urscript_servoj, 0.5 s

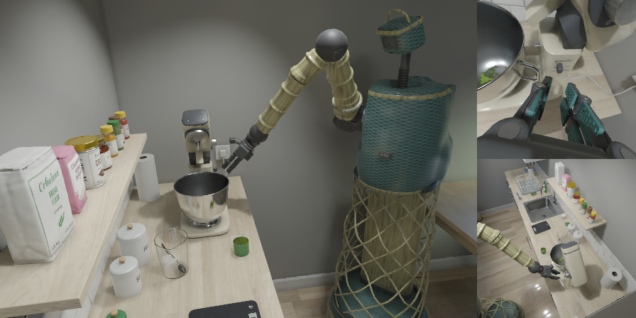R joints 137 -9 -43 131 -18 13 66, 537 -616 214, 24 -62 -75, -94 -35 -1, 27. Torso joints 757. Camera 1692 383 865, -72 -58 -37, -61 79 -5
servoj([2.3976, -0.1550, -0.7579, 2.2893, -0.3067, 0.2288, 1.1598])
rq_move(193)
set_torso([0.757])

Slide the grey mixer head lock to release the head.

servoj([2.3687, -0.1356, -0.7668, 2.2661, -0.2891, 0.2412, 1.1446])
